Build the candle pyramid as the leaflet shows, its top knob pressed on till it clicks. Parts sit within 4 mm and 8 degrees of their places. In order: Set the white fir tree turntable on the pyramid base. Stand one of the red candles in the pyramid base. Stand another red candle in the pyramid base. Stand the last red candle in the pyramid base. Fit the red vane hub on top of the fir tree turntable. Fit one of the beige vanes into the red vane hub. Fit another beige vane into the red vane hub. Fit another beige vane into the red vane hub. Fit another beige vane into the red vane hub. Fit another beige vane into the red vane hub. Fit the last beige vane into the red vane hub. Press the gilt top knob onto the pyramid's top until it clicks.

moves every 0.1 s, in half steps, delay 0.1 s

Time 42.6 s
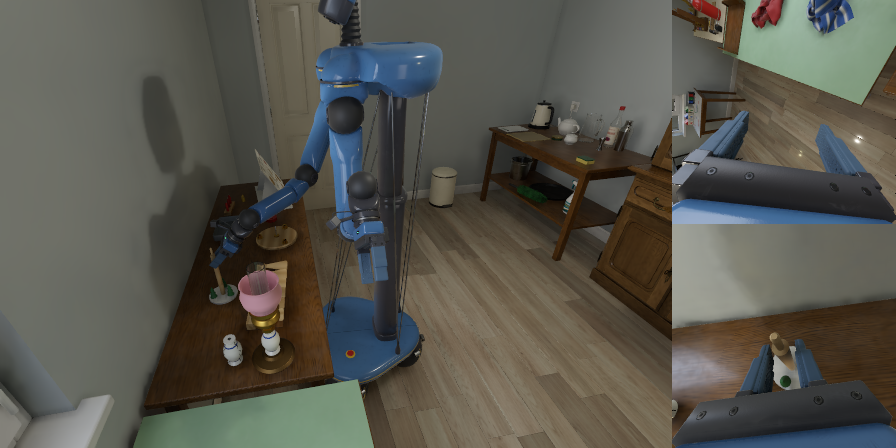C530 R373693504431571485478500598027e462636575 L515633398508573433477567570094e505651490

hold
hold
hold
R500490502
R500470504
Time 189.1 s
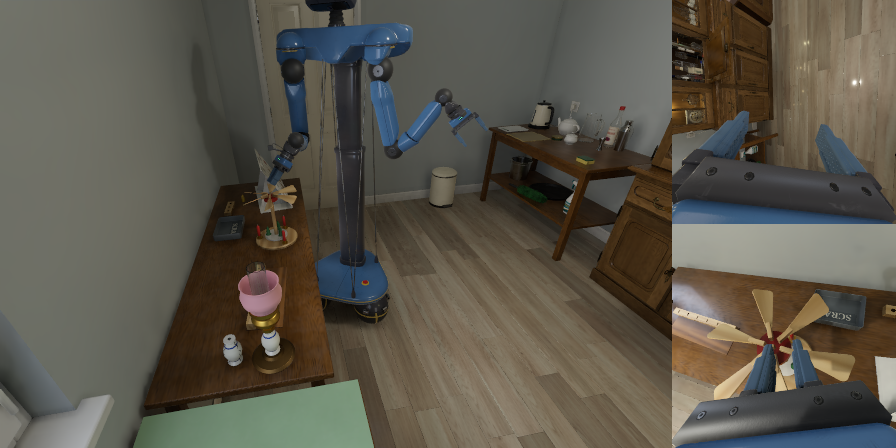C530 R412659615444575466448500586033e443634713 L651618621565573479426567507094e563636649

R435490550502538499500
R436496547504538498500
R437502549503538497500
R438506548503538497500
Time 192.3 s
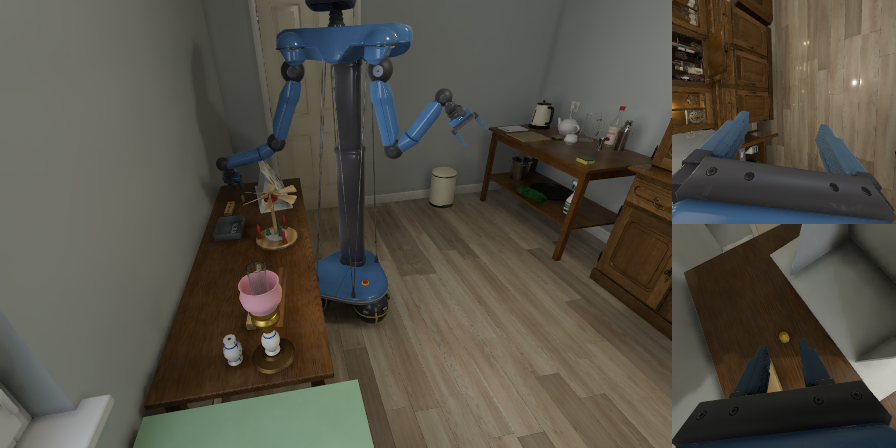C530 R341708715508585553599500486042e413632687 L651618621565573479426567507094e563635649

R500512515500506500500
hold
hold
R499498498
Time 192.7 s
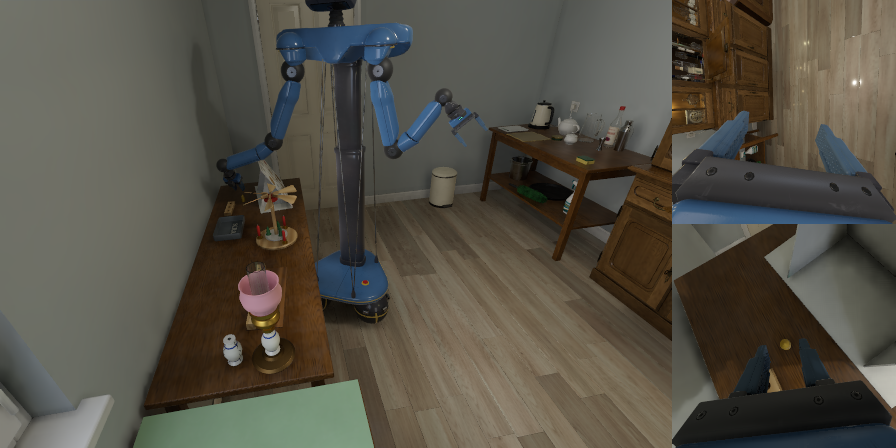C530 R341710718510585552598500482042e409630689 L651618621565573479426567507094e563635649

hold
hold
R498500501
hold
hold
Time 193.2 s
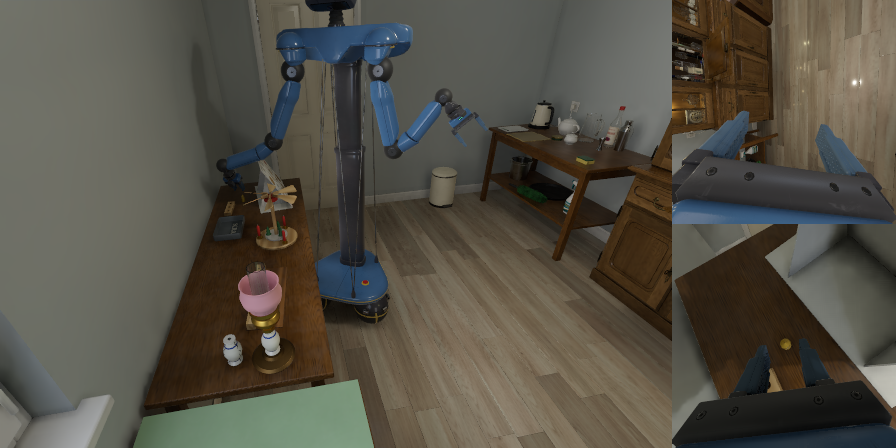C530 R340710718510585552598500482042e409630689 L651618621565573479426567507094e563636649

R501500502500500500490
R501512506
R501526513
R501536517
R504542518
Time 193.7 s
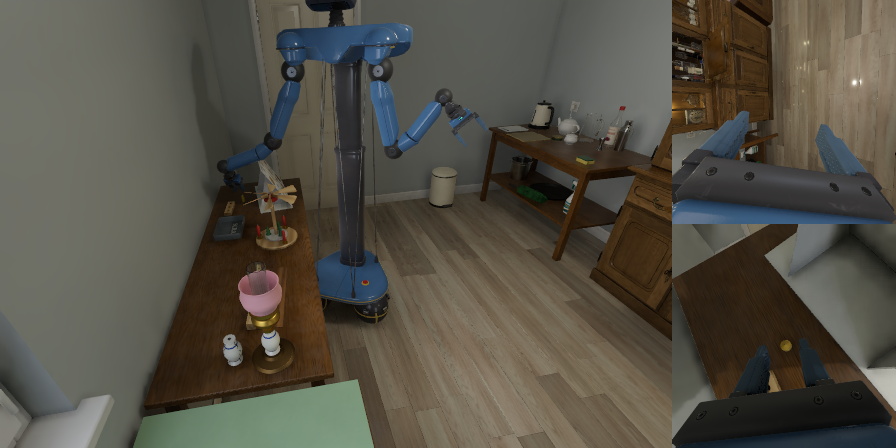C530 R341713719510585552598500482042e407630689 L651618621565574479426567507094e563636649

R503540516
R502534514
R501526511
R502518508
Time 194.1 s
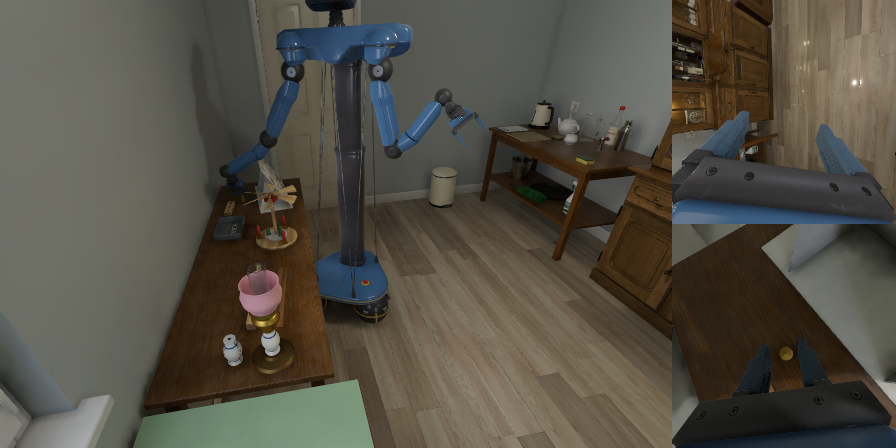C530 R341722723510585552598500482032e401627691 L651618621565573479426567507094e563636649

R500508504
hold
hold
R502500499500500500468
hold
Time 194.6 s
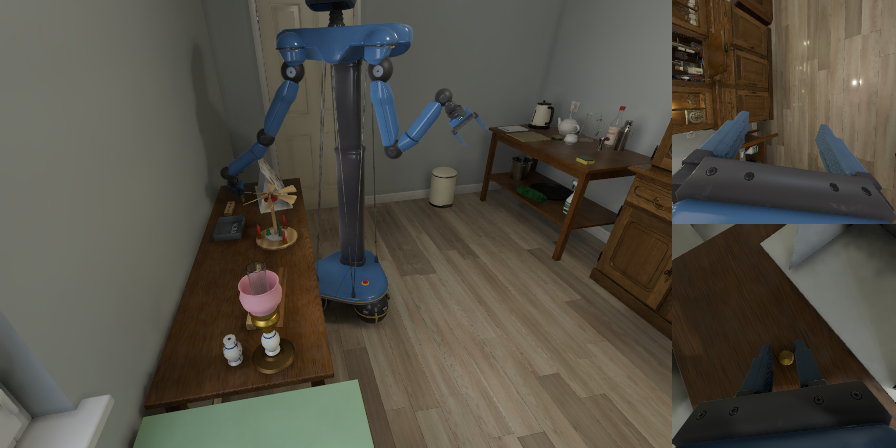C530 R341724724510585552598500482032e399625691 L651618621565573479426567507094e563636649

hold
hold
hold
hold
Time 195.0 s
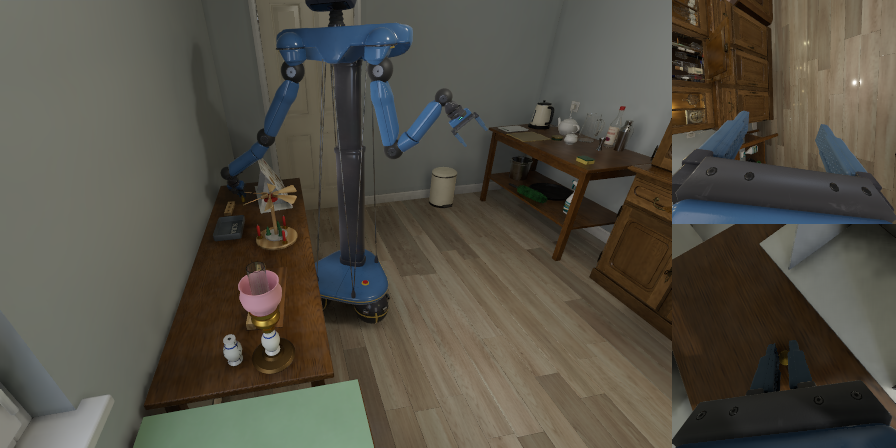C530 R341724724510585552598500482016e399625691 L651618621565573479426567507094e563636649

R500498500
R498490501
R499476498
R498456496
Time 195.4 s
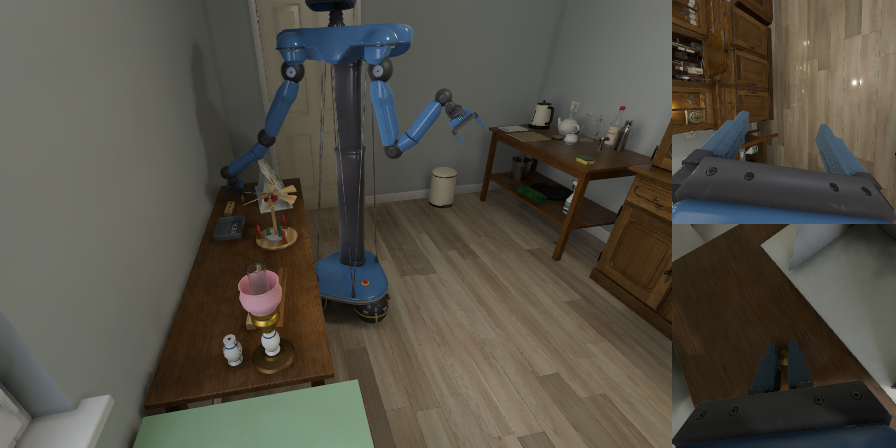C530 R341723724510585552598500482016e400626691 L651618621565573479426567507094e563636649

R496438491499498498500
R492420477499496494500
R487410462500494491500
R491412447500488491500
